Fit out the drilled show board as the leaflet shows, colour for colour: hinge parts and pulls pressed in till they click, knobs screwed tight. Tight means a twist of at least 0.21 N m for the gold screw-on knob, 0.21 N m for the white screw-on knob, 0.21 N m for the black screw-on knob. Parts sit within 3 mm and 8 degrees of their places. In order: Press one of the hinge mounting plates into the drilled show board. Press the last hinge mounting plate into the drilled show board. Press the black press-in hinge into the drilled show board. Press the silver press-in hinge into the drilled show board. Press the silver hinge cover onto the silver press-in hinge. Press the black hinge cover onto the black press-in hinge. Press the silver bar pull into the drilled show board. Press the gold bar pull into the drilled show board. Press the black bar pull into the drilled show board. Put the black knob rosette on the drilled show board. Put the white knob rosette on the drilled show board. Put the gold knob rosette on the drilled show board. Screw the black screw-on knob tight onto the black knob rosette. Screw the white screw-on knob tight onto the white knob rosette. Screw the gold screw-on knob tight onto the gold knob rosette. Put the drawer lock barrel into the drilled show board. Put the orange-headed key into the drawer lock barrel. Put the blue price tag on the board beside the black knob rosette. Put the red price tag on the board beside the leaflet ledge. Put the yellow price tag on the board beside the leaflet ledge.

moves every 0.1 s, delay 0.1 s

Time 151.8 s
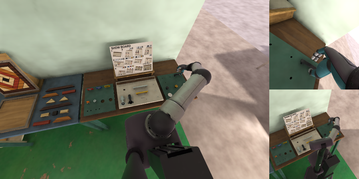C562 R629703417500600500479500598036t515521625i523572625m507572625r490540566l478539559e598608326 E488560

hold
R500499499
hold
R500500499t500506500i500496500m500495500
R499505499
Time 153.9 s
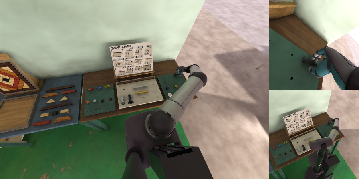C562 R629710417500600500480500598023t515528624i523566626m506566625r490540566l479539560e597613326 E488560

hold
Rt500506500i500495500m500495500
R499499499
Ri500494500m500495500
hold
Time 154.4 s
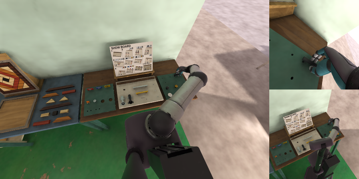C562 R629710417500600500480500598014t515533624i523562626m506562626r490540566l479539560e597613326 E488560

Rt500508498i500496499m500496499r500500499l500500499
Rt501517494i499492497m499492496r500500497l500500497
Rt502523491i498489496m499489495l501500497
R499497499t502520492m499490495r500500497
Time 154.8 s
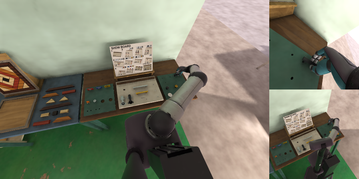C562 R629710417500600500480500598008t515536624i524559625m506560625r490540564l478539558e597613326 E488560

R499494499r500500497l501501498
R499483499t502518493l501500498
R498473498m500491496r500500497l500500498
R496464496t502517494r500500497l500500498
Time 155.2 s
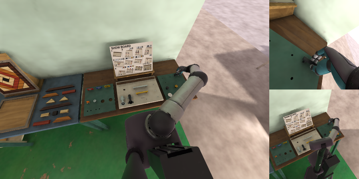C562 R629707417500600500480500598008t515537624i523559625m506559625r490540561l479540555e598610326 E488560

R492461493t502516494l500500498
R485462488i499491497r500501497l500501498
R477467482t502515495m499492497l500501498
R467476475
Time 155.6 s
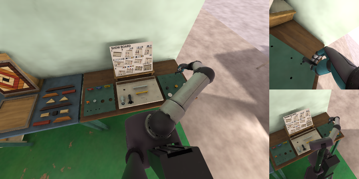C562 R626696415500600500480500598008t515536624i523559625m506559625r490540558l479540553e598595323 E488560

R459485468r500501499l500501499
R451492462t502514495i499492497m500493497l500501499
R447495458r500501499
R443497456r499501499
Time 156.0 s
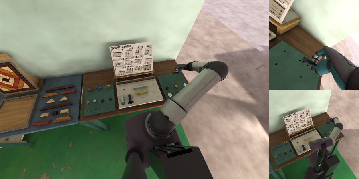C562 R613691405500600500480500598008t515536624i524559625m506559625r490541557l478542551e599580315 E488560

R442498456t501513495i498493497
R441499455r499501499
R442499455i498493498
R442499455t502516495i499492498r500501500
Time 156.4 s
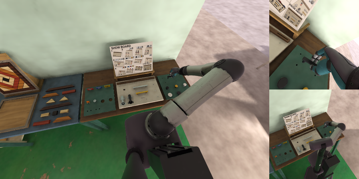C562 R595691392500600500480500598008t515536624i523559625m506559625r490542556l478542551e600572306 E488560

R442499455t502518494i499491497m499492496
R442499455
R441499455t502517494
R442499455t502516495e507499486
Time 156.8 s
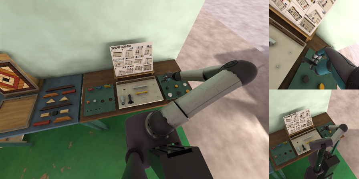C562 R577691378500600500480500598008t515536624i524559625m506559625r490543556l478542551e602569300 E488560

R442499456t502515495i499492497m500493497e508503489
R442499455e508507493
R442499455t502514495i499493498e507509498
R442499455m500494497e505512505
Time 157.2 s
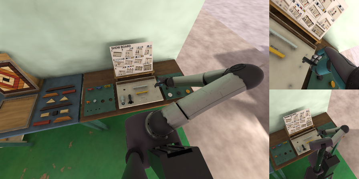C562 R559691364500600500480500598008t515536624i524558625m506559625r490543556l478542551e605570297 E488560

R443500456t501513496e504517512
R443505457m500494498e505528521
R445512458t501512496e504540531
R451519462t501512496i498494498m500495498e503552536
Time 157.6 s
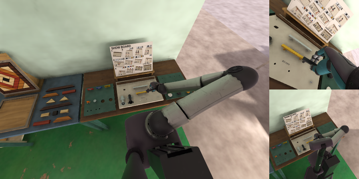C562 R541692350500600500480500598008t515536624i524559625m507559625r490543556l478542551e606578303 E488560

R459524467t501511497e502557536
R469523475t501510497e499552530
R478518482i499495498e496541523
R486511488m499496498e498525514
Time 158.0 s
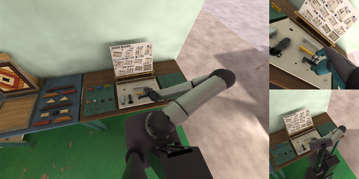C562 R528699340500600500480500598009t515535624i523559625m507559625r490543556l478542551e606595313 E488560

hold
hold
Rt502511496i499494498m500495498
Rt502512496
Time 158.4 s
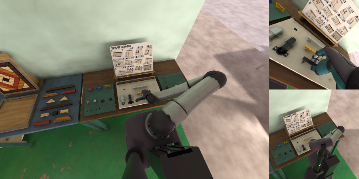C562 R526701338500600500480500598009t515535624i523559625m506559625r490543556l478542551e606598315 E488560

hold
Rt501513495i499493497m499494497
hold
R500500500t501514495
Rt502516494i499491497m500493497
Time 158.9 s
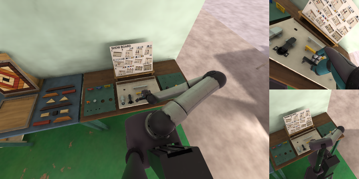C562 R526701338500600500480500598008t515536624i523559625m506559625r490543556l478542551e606598315 E488560

Rt502519493i499490497m500491496
Rt502520493
R500500499
Rt502519493
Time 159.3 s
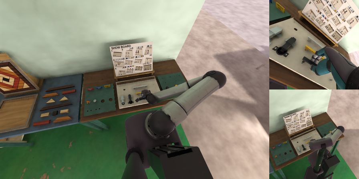C562 R526701338500600500480500598008t515536624i524559625m506559625r490543556l478542551e606598315 E488560

Rt502517493
Rt502516494i498491497m499492497
R500500499t502514495i498492497m500493497
R501502499
R501503498m500493497
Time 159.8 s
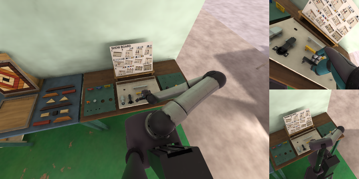C562 R526702338500600500480500598008t515536624i523559625m507559625r490543556l478542551e606599315 E488560

R501504498t501514495
hold
R500504499
R500504499
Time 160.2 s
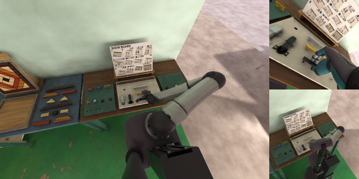C562 R526703338500600500480500598008t515536624i523559625m507559625r490543556l478542551e606600315 E488560

R500504500
R500503500
hold
hold
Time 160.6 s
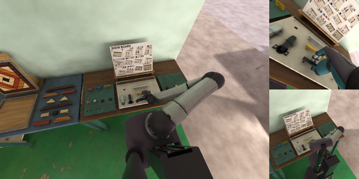C562 R526704338500600500480500598008t515536624i523559625m507559625r490543556l478542551e606601315 E488560

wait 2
R500502499
R500504499
R500505499
R500505499
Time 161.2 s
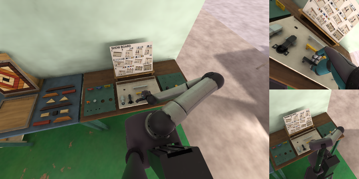C562 R526705338500600500480500598008t515536624i523559625m507559625r490543556l478542551e606602315 E488560

R500505499
R500505499
R500505499
R500505499t502516494
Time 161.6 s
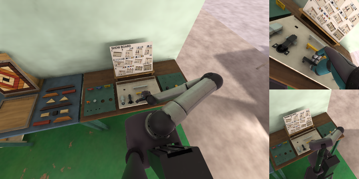C562 R526706338500600500479500598008t515536624i523558625m507559625r490543556l478542551e606603316 E488560

Rt502517494m499493497
Rt502518494i499492497m499492497
Rt502519493i499491497
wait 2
R500501499
R500498499e501500498
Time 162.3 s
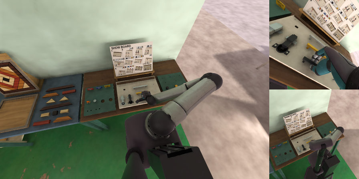C562 R526706338500600500479500598008t515536624i524558625m506559625r490543556l478542551e606603316 E488560

R500497499
R500497499
hold
Rt502517494
hold
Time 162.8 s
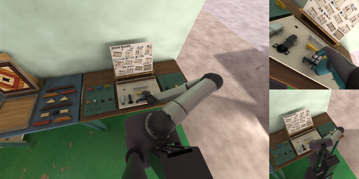C562 R526706338500600500480500598009t515535624i523559625m507559625r490543556l478542551e607603315 E488560

Rt502516494i498492497m500492496
hold
R500498499t501515495m500493497
Rt501512496i499494498m500495498
R500499499t500504499i500498499m500498499
Rt500499500i500501500m500501500
Rt500497500i500503500m500503500
R500496499t500495500i500505500m500505500
R502486500t500483500i500517500m499517500r500498503l501498502
R506477500t500476500i500522500m499521500r500498506l500499503
R519477503i500520500m500520500r500499505l501498506e507463475
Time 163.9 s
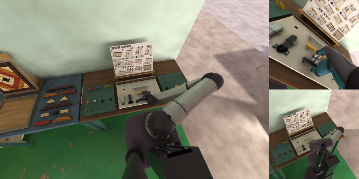C562 R526704338500600500479500598030t515525624i523570625m506570625r490542557l478541552e606599314 E488560

R533484506m500511500r500500503l500499504
R549491509r500500502
R559496511r500500502l500500502e515463445
R565498512r500500502e512466444
